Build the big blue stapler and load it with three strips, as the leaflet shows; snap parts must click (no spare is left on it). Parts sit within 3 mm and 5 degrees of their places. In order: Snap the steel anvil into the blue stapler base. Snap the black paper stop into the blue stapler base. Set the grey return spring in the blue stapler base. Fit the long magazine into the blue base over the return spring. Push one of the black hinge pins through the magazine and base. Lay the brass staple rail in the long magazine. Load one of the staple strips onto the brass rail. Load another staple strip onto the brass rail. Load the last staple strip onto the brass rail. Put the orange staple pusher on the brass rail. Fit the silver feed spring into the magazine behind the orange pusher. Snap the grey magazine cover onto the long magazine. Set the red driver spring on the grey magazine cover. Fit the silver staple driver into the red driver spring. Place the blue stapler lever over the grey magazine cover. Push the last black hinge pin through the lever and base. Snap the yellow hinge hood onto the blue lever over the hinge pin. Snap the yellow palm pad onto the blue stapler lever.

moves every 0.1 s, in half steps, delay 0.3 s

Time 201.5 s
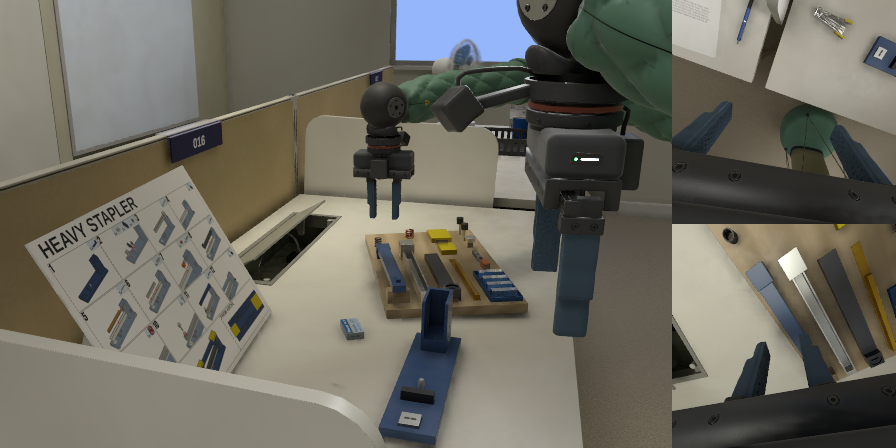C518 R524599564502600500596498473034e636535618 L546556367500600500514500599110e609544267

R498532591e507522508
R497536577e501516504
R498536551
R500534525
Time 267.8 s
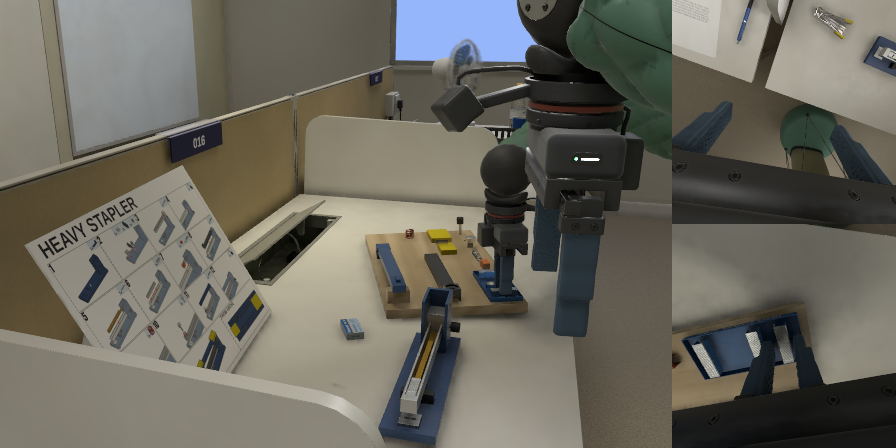C518 R576621524504600499507499400021e647552626 L546556367500600500514500599110e609544267

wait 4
R502498499
hold
hold
hold
R499478496501496502500
R494458489501492502500
R484444469503486501500e457470478
R473442450503478501500e434462465
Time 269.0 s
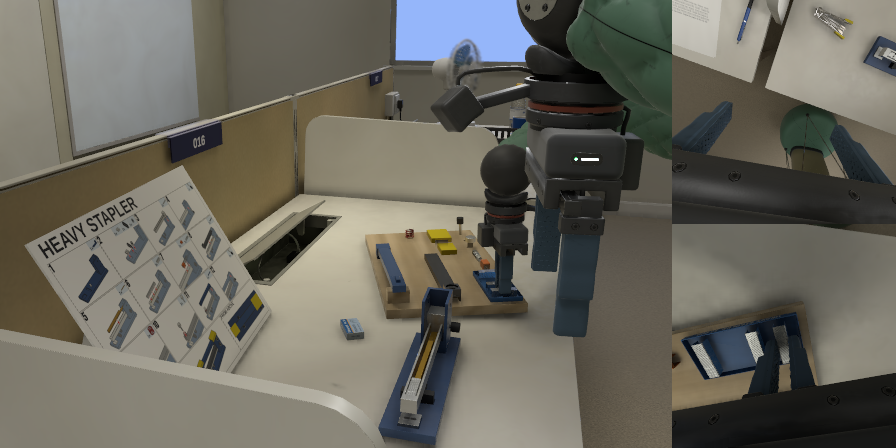C518 R576619523503600500508499400012e646552626 L546556367500600500514500599110e609544267

R464448434503472503500e418464453
R459456425503468503500e409468445
R459464425504468505500e413470444
R460472429502468506500
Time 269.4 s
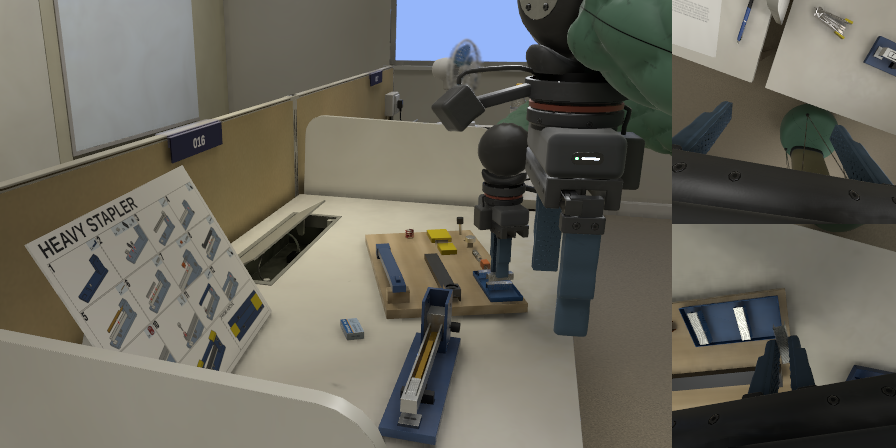C518 R570608514502600502523501403012e635544620 L546556367500600500514500599110e609544267

R463478432502466506500
R464482434502466506500
R465484436504466505500
R465488438503468503500e437486443
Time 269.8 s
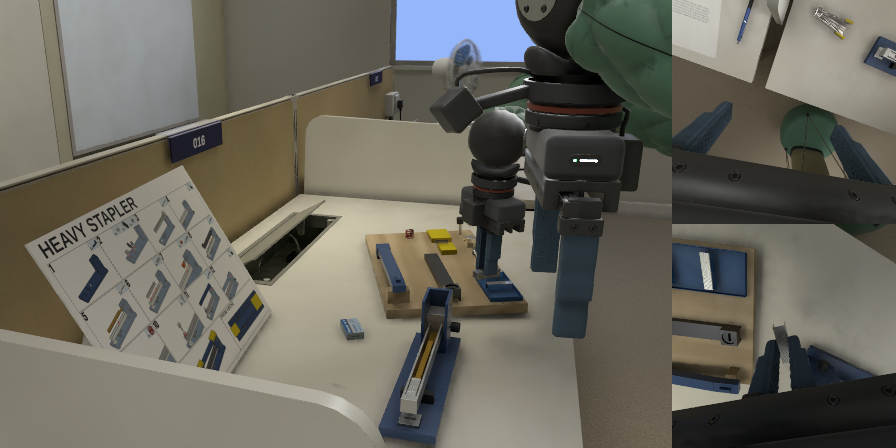C518 R562603500499600504543504410012e622539611 L546556367500600500514500599110e609544267

R465490436501468504500
R465490436502468506500
R464494434502466506500
R461496433504466505500
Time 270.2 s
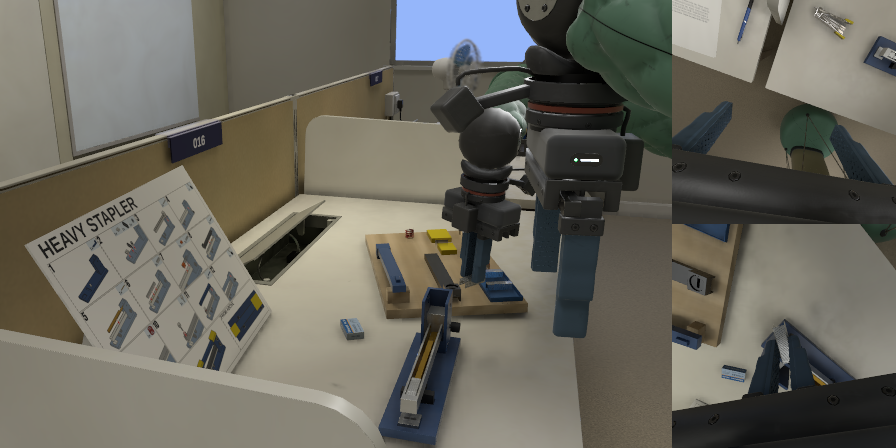C518 R553600485495600506564508424012e608536599 L546556367500600500514500599110e609544267

R461500431504466505500e445496434
R460502427502468506500
R458508423502468506500
R458518421502468506500
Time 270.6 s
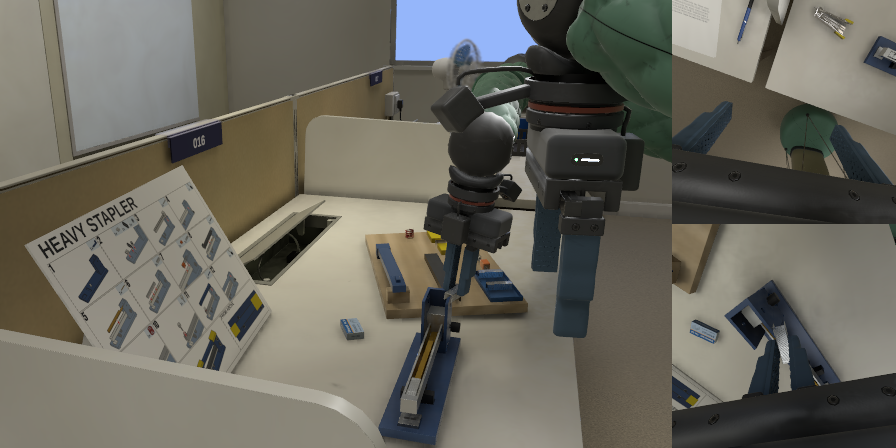C518 R544600469489599506583512445012e593534583 L546556367500600500514500599110e609544267

R462528428501472504500
R468536441501478504500
R481538466501484504500
R491534484501490504500
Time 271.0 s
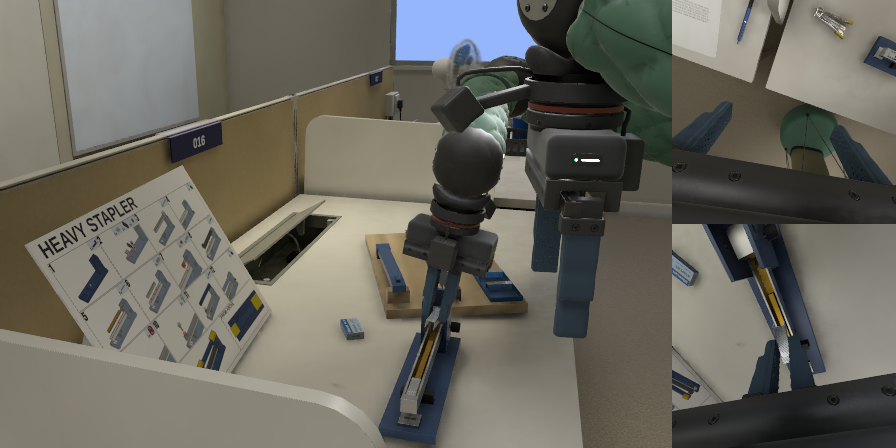C518 R535603454485599505592516463012e585535572 L546556367500600500514500599110e609544267

R499522496
R502510499e493510492
Re496504493
hold
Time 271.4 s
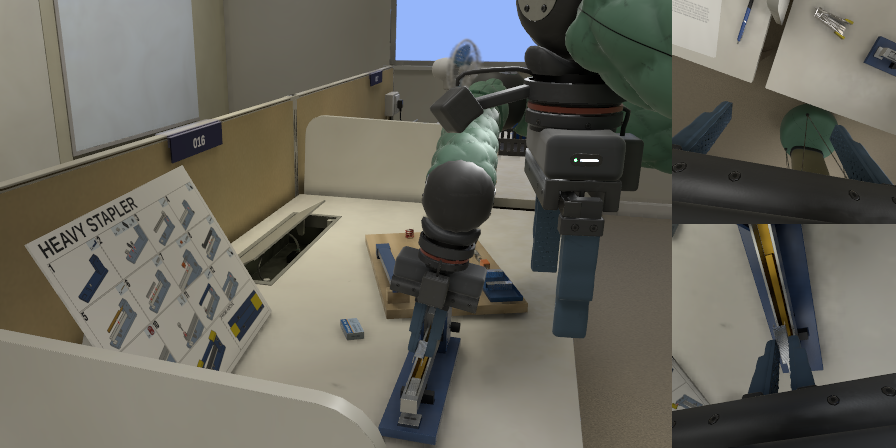C518 R531611447483598505595518473012e579540564 L546556367500600500514500599110e608544267

R503498501
hold
hold
hold
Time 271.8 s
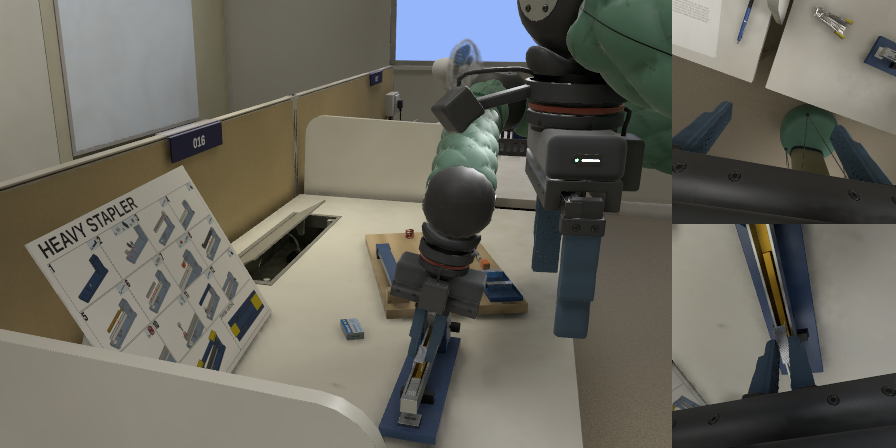C518 R531612447483598505595518473012e579540563 L546556367500600500514500599110e609544267

hold
R501496504
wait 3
R503500501
R503504501
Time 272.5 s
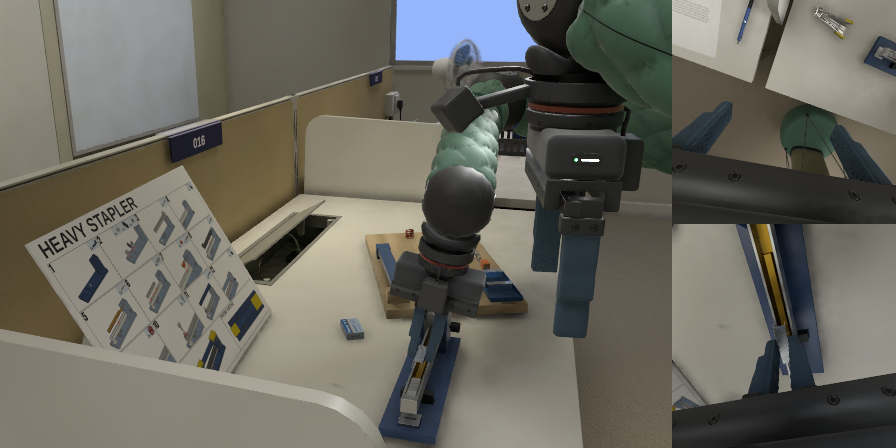C518 R531612447483598505595518473012e579540564 L546556367500600500514500599110e608544267

R503508501
R504508501
R504504501
R504502501
R504504501497500499500
